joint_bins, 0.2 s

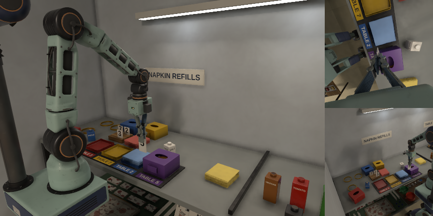R joints 10 3 7 125 0 52 -93, 380 -17 162, 0 1 -100, 100 0 0, 2. Torso joints 337. Base. Camera -327 -666 562, 77 58 -27, 59 -81 -3

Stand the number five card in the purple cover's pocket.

141 122 116 136 129 126 102 0 128 128 128 128
